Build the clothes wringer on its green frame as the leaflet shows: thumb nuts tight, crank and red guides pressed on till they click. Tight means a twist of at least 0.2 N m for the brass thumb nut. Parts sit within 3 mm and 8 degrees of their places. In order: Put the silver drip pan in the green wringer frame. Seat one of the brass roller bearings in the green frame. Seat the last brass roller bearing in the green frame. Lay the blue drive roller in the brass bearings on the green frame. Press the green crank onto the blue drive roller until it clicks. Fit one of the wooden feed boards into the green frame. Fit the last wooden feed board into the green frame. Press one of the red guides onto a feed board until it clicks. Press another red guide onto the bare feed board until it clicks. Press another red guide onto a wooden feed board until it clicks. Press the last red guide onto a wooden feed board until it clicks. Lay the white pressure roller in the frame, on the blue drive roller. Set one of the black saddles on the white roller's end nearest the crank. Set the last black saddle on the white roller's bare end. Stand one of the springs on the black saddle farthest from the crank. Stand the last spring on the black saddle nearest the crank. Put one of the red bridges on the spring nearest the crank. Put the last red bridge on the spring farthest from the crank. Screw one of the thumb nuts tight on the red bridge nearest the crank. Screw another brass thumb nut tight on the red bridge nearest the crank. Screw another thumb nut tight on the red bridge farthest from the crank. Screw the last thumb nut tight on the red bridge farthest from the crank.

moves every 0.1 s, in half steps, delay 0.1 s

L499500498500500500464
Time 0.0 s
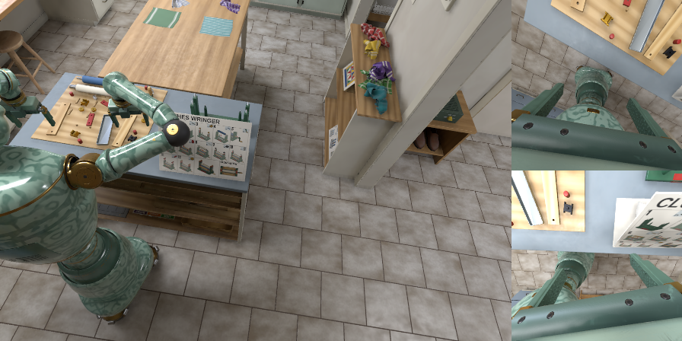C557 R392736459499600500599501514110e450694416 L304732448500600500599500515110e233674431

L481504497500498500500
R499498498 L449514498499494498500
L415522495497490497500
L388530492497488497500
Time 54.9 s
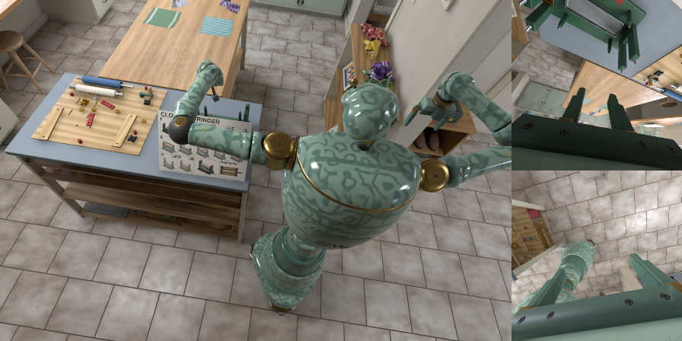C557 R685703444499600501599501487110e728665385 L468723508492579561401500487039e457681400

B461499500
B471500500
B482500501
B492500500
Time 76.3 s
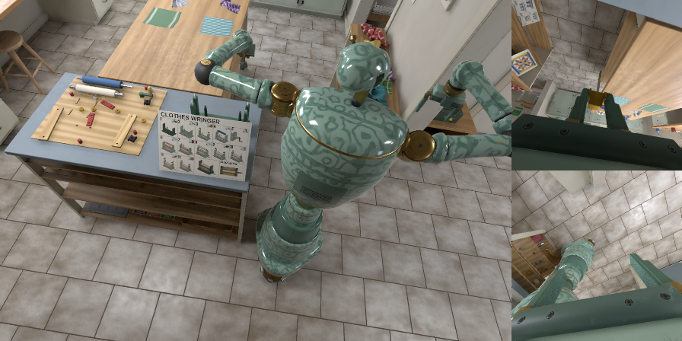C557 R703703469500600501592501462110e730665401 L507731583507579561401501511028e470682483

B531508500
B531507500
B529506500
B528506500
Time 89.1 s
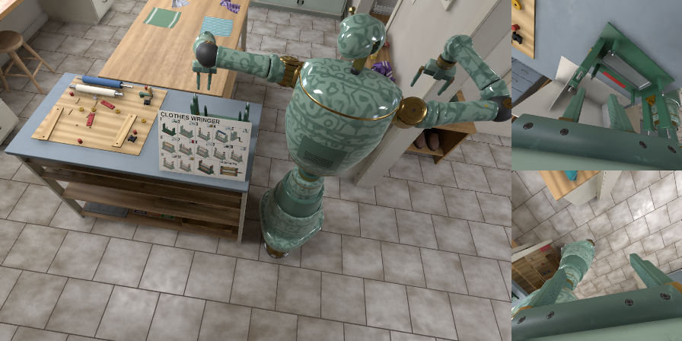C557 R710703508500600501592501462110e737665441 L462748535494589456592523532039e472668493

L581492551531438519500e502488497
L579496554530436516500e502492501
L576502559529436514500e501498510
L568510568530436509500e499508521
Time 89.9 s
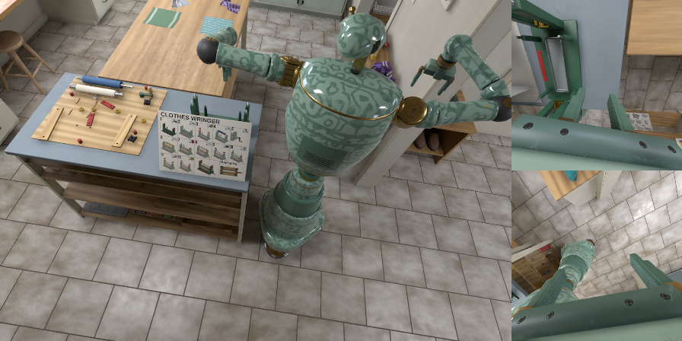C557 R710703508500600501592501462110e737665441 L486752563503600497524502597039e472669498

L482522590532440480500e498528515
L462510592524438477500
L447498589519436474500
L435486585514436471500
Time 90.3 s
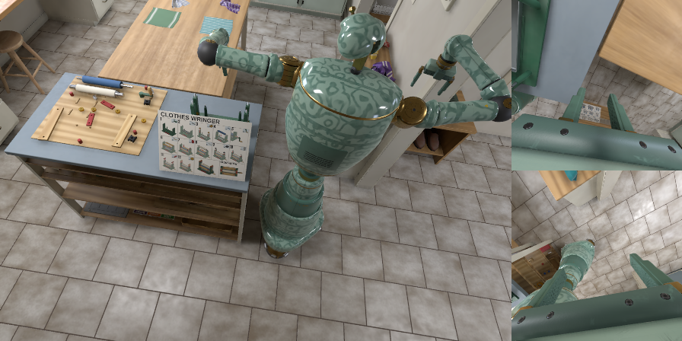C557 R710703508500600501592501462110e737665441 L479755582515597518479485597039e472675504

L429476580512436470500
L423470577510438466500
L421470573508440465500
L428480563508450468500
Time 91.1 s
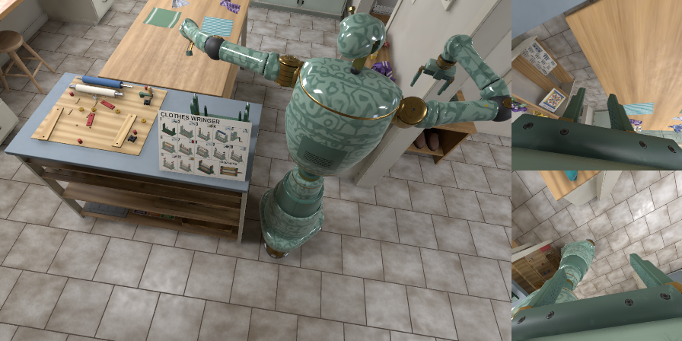C557 R710703508500600501592501462110e737665441 L456748605532585541423498563039e477682522

L492506505502494497500
L492508505e505510510
L494506506501496498500e505512510
L496500507e506512506
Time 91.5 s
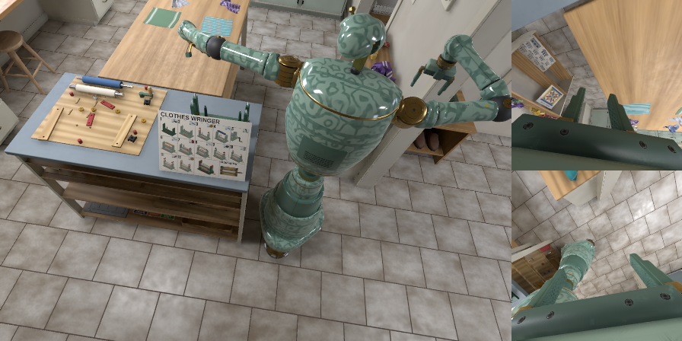C557 R710703508500600501592501462110e737665441 L455749606532584543420499560039e478684525

Le502506504
L500500500500500500500
hold
hold
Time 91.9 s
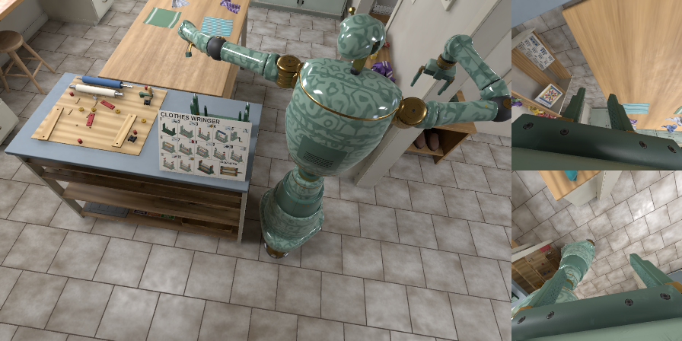C557 R710703508500600501592501462110e737665441 L454749607532584544420499560039e479685526

hold
B498499498
B494497494
B488495488
B481492482
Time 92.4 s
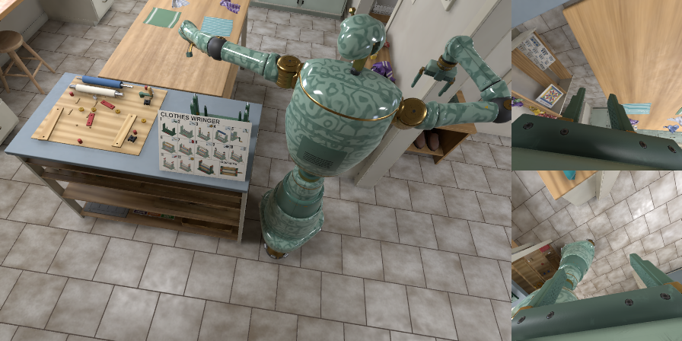C557 R711703503500600501592501460110e737665436 L457750607533584543421500561039e480685525

B475489476
B469487471
B464485466
B459483462
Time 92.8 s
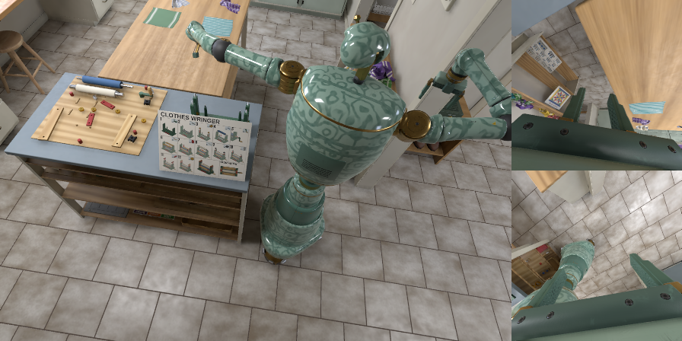C557 R714703480500600501588501453110e734665411 L470749604537584540427499568039e485685521

B455482457
B451481453
B447479451
B444478448
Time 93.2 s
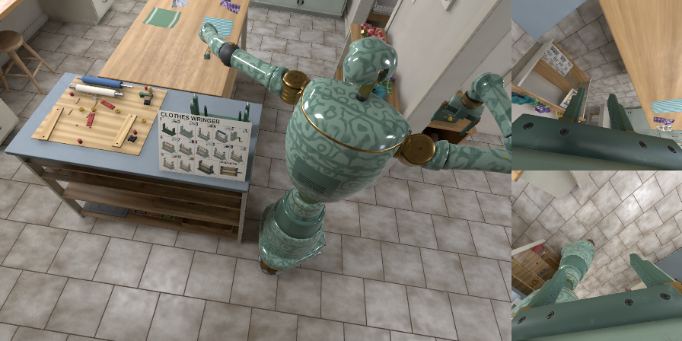C557 R714703448500600501582501443110e728665382 L487749600541584536435499576039e491685517

B442477445
B440476444
B439476444
B440477443
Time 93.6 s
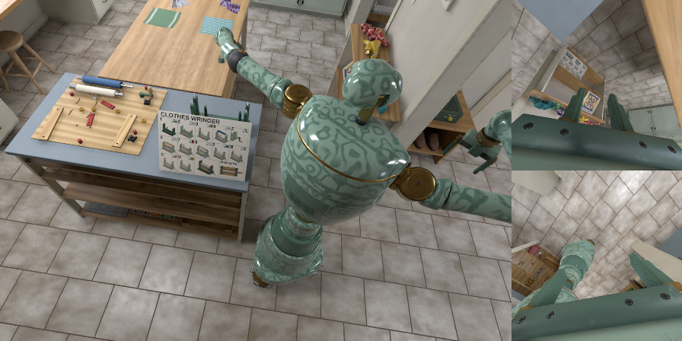C557 R708703397500600501570501429110e707665325 L512749588547584528450499586039e502685504

B440477443
B441477445
B443477447
B446478449
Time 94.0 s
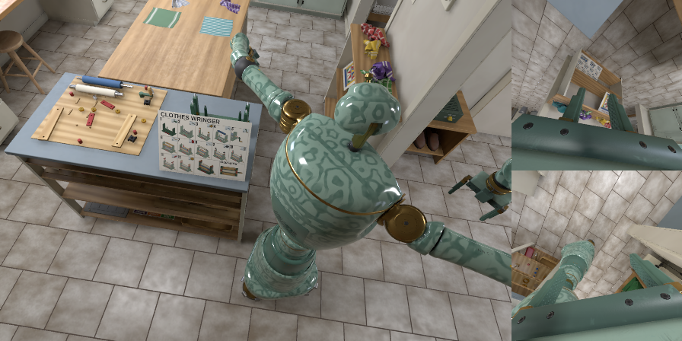C557 R695703354500600501558501418110e682665283 L532749574551584520465499594039e509685493

B449480452
B452481455
B456482459
B462484464
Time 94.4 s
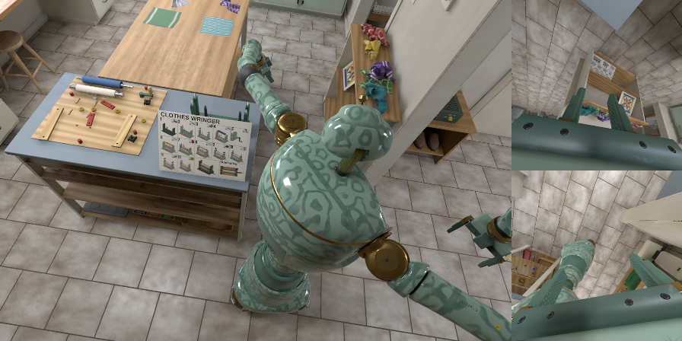C557 R678703320500600501546501411110e656666252 L547749560553584513478499597039e514685483

B467487469
B472489473
B478490479
B484493485
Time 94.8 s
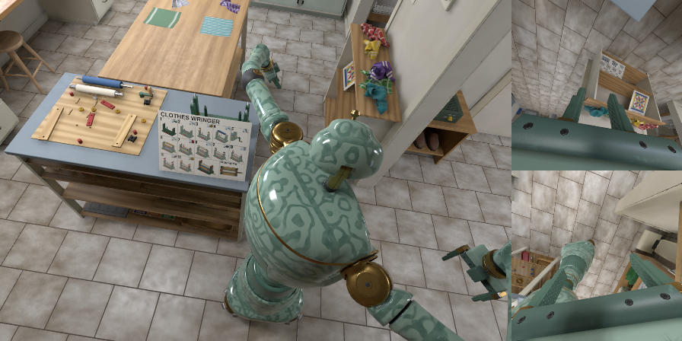C557 R667703303501600501539501408110e642666238 L554749552554584509485499599039e515685478

B490496491
hold
B498500499
B497501500
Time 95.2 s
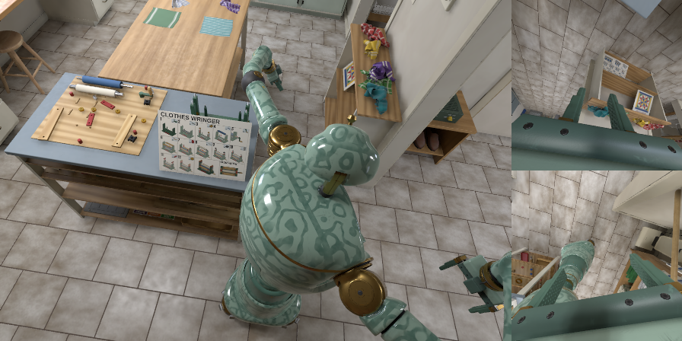C557 R664703297500600501537501407110e635665231 L556749549554584508487499599039e515685476

B495502499
B493504499
B490505499
B488505499
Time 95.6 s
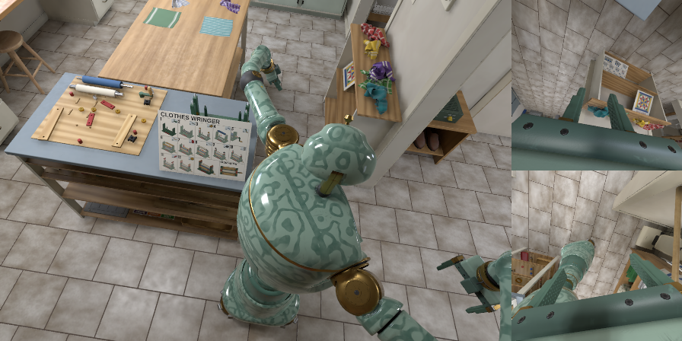C557 R661703297500600501537501407110e633665231 L554749549554584507487499599039e514685476

B486506498
B484508497
B481509497
B479509497
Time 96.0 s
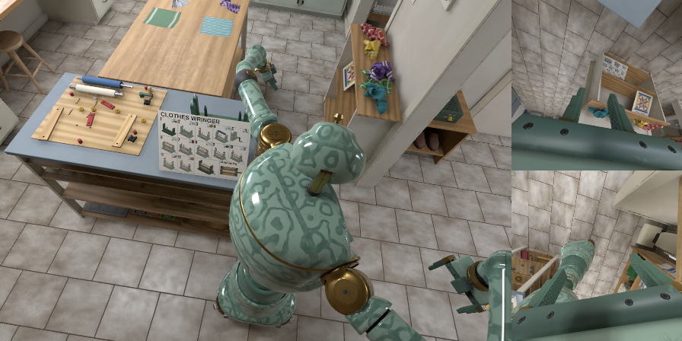C557 R654703297500600501536501407110e626665231 L549749550554584507488499599039e508685476

B477510497
B475511497
B473511496
B471512496
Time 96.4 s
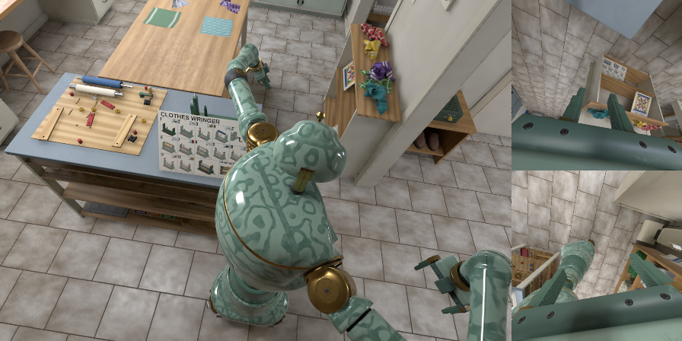C557 R641703296500600501535501406110e611665231 L538749550554584506489499599039e496685477

B469514496
B468515495
B466515495
B464516495
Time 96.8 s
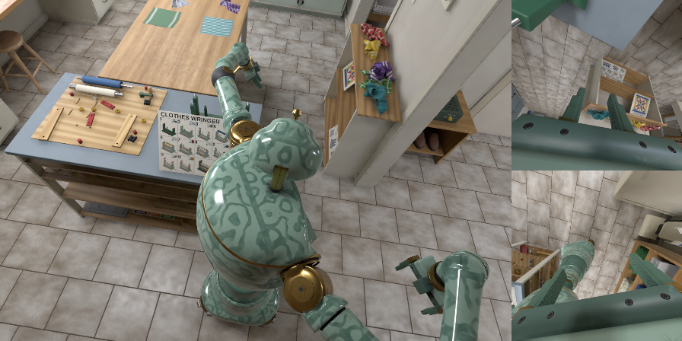C557 R625703296500600501534501406110e594665231 L526749551554584506490499600039e483685479

B462517495
B461517494
B459517494
B458518494
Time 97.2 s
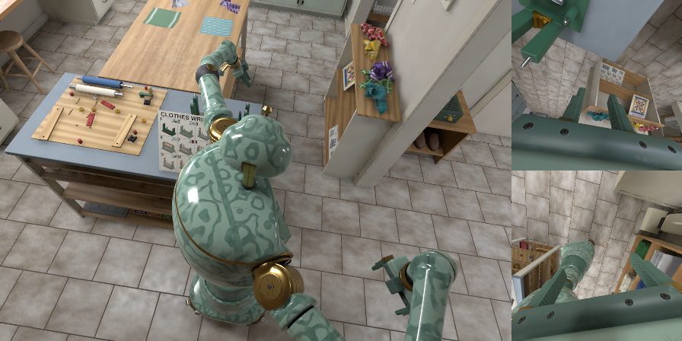C557 R606703295500600501532501405110e574665231 L512749552554584505492499600039e467685481

B457520494
B455520494
B454520493
B453521493
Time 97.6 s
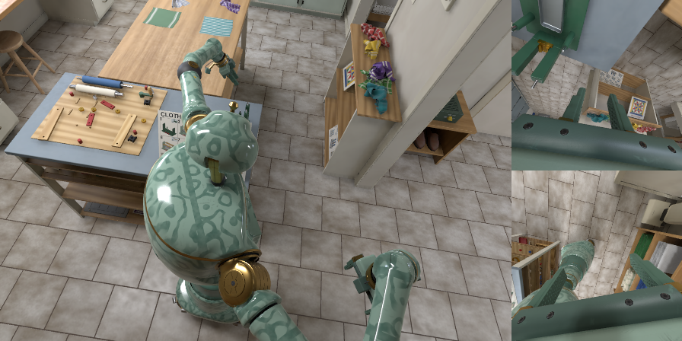C557 R585703296501600501531501405110e552665232 L495749554554584504494499600039e449685483

B452522493
B451522493
B450522493
B449522493
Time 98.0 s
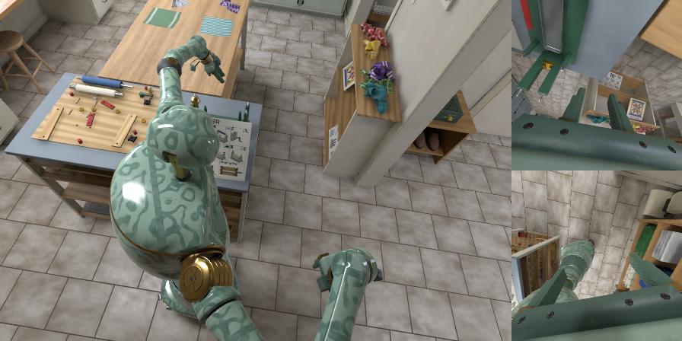C557 R561703296501600501529501404110e526665233 L476749556554584503496499600039e429685487

B449522493
B448523492
B447524492
B447524492
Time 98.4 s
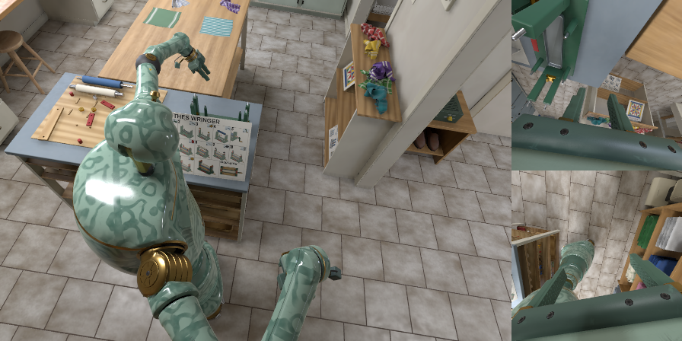C557 R539703296500600501527501404110e507665234 L460749559554584502498499600039e414685490

B447523493
B447523493
B447524492
B446524492
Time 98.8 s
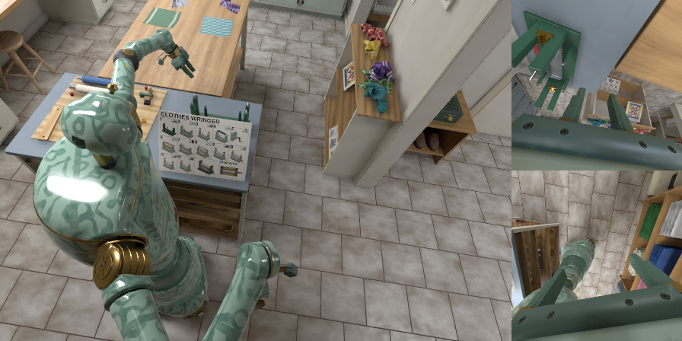C557 R510703298501600501524501403110e473665237 L437749562554584500501499600039e387685495

B446524492
B447524493
B447523493
B447523492
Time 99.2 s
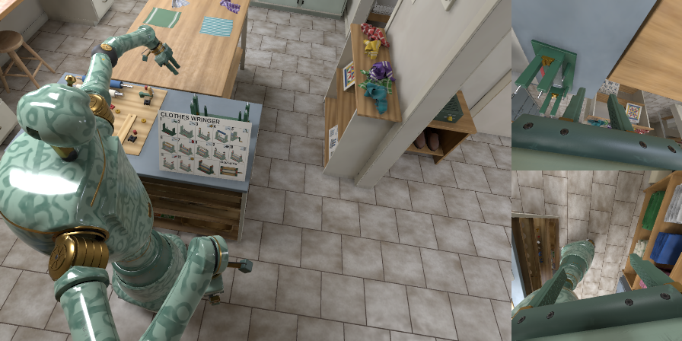C557 R487703301501600501522501403110e452665239 L419749566554584499502499600039e371685499

B448523492
B448523493
B449523493
B450522493
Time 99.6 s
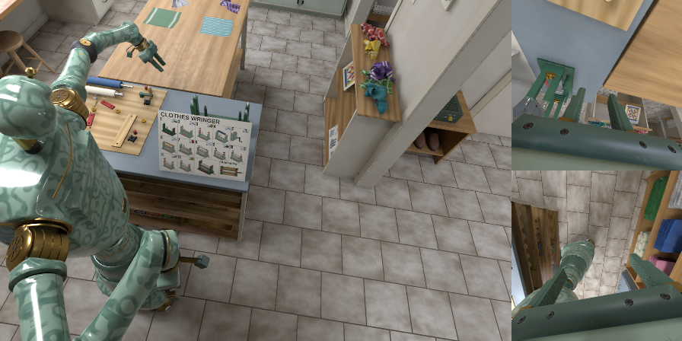C557 R462703303501600501520501402110e426665243 L400749570554584498505499600039e350685504

B450522493
B451522493
B452521493
B453520493
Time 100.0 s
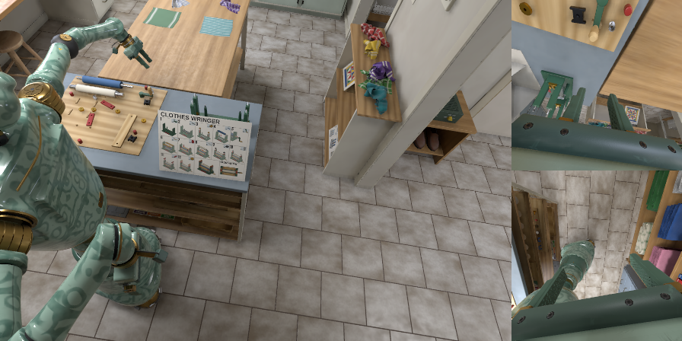C557 R435703307501600501518501402110e394665248 L380749575554584497507499600039e325685511

B455520493
B456520494
B457519494
B458518494
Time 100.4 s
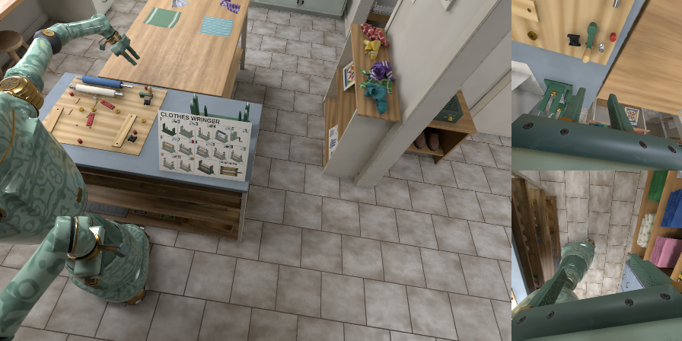C557 R417703309501600501516501401110e377665251 L366749578554584496509499600039e312685515

B460518494
B461517494
B463516495
B465516495
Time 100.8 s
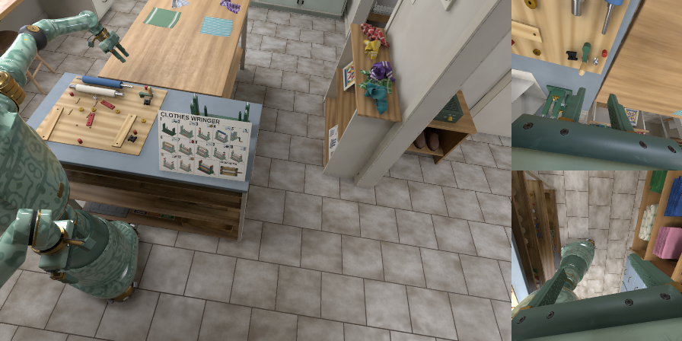C557 R397703312501600501514501401110e357665254 L351749582554584495511499599039e296685520

B467515495
B468514495
B469513496
B472513496
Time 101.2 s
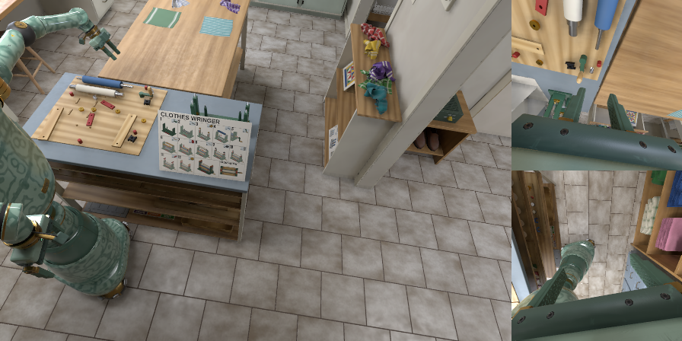C557 R382703315501600501513501401110e340665258 L339749586554584494512499599039e283685524

B474512496
B476511497
B478509497
B480508497
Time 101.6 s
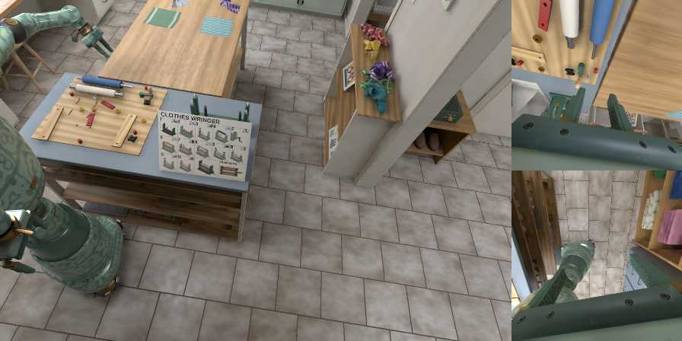C557 R369703318501600501512501401110e326665261 L330749589554584493513499599039e273685528

B482508497
B484507498
B486506498
B488505499
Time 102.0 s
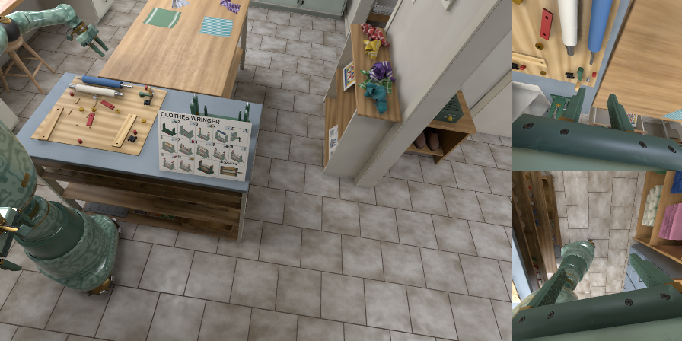C557 R361703320501600501511501401110e317665263 L324749591554584493514499599039e266685530

B491504499
B493503499
B495502499
hold
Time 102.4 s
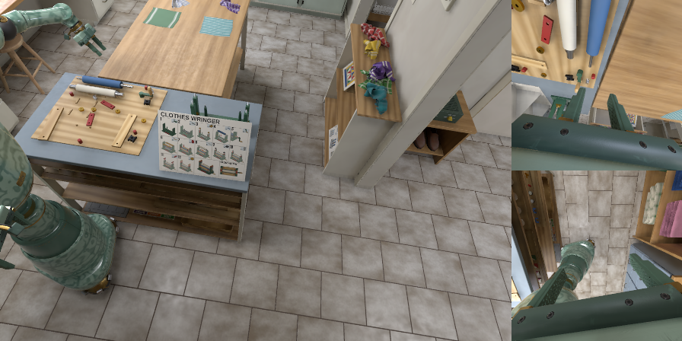C557 R357703320501600501511501401110e312665265 L320749592554584493514499599039e262685532

hold
hold
L487500484500498500500
L473498472
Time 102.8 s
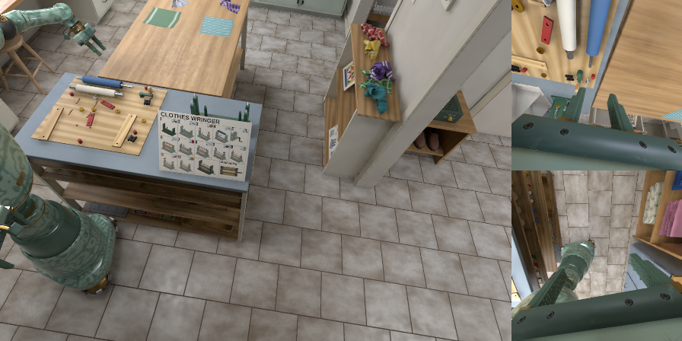C557 R357703320501600501511501401110e312665265 L320750591554584493514500599039e259685532

L471496473499498498500
L479496479
hold
hold
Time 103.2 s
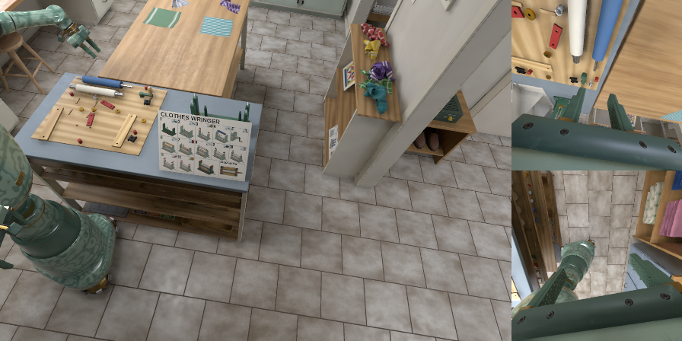C557 R357703320501600501511501401110e312665265 L315749586554584493512500599039e249685530

hold
hold
hold
hold
